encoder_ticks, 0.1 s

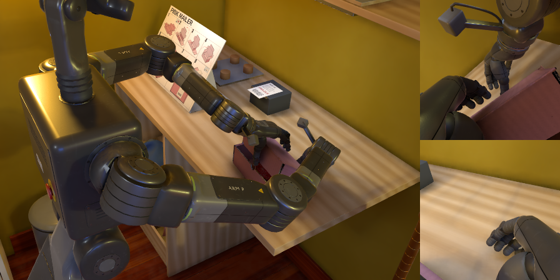R joints 66 12 -72 44 86 -35 23, 664 -1 944, -8 58 -81, 99 14 0, 60, tips 15 9 124, 21 85 125, 4 85 125, -13 85 121, -27 87 109. L joints 84 23 -102 102 27 -69 91, 538 13 1002, 26 -3 -97, -96 11 -26, 92, tips 14 8 124, 21 -99 125, 4 -99 125, -13 -99 122, -28 -99 105. Torso joints 393. Base. Camera -185 -773 1797, 44 69 -58, 86 -51 4
2800,2187,1227,2551,3022,1651,2307,60,15,9,124,21,85,125,4,85,125,-13,85,121,-27,87,109,2999,2309,886,3203,2353,1262,3082,92,14,8,124,21,-99,125,4,-99,125,-13,-99,122,-28,-99,105,393,0,0,2048

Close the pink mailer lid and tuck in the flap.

2800,2188,1224,2555,3018,1652,2316,64,17,5,124,21,85,125,4,85,125,-13,85,121,-28,87,109,2998,2312,885,3212,2345,1256,3086,88,15,6,125,21,-98,125,4,-98,125,-13,-95,122,-28,-95,107,393,0,0,2048
